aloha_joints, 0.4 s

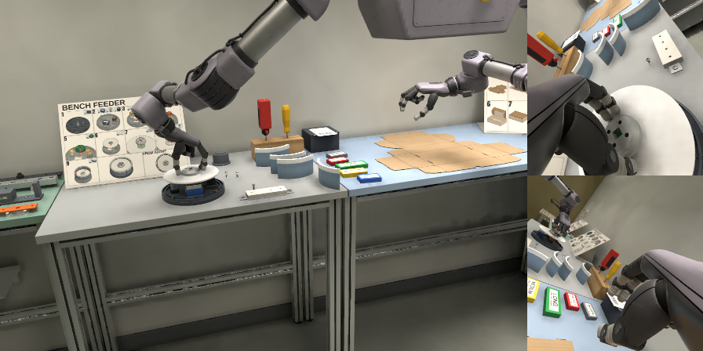R joints -7 34 109 96 -59 -66, 430 -220 177, 25 51 -83, 37 74 56, 40, tips 15 19 124, 23 74 126, 5 75 125, -11 40 66, -27 37 60. L joints 13 46 64 82 -84 -93, 410 534 83, 1 1 -100, -34 94 1, 63, tips 15 -8 124, 24 -86 125, 5 -85 125, -12 -43 57, -28 -40 52. Torso joints 623. Base. Camera -885 591 503, 92 -20 -34, -23 -97 -6
[0.225, 0.802, 1.111, 1.423, -1.462, -1.625, 0.65, 0.015, -0.008, 0.124, 0.024, -0.086, 0.125, 0.005, -0.085, 0.125, -0.012, -0.043, 0.057, -0.028, -0.040, 0.052, -0.120, 0.600, 1.909, 1.680, -1.032, -1.159, 0.42, 0.015, 0.019, 0.124, 0.023, 0.074, 0.126, 0.005, 0.075, 0.125, -0.011, 0.040, 0.066, -0.027, 0.037, 0.060, 0.623, 0.000, 0.000, 0.000]

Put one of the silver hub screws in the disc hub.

[0.201, 0.836, 1.174, 1.455, -1.466, -1.579, 0.69, 0.015, -0.006, 0.124, 0.024, -0.087, 0.125, 0.005, -0.087, 0.125, -0.012, -0.040, 0.065, -0.028, -0.038, 0.058, -0.120, 0.599, 1.909, 1.680, -1.032, -1.159, 0.42, 0.015, 0.019, 0.125, 0.023, 0.074, 0.126, 0.005, 0.075, 0.125, -0.011, 0.040, 0.066, -0.027, 0.037, 0.060, 0.623, 0.000, 0.000, 0.000]
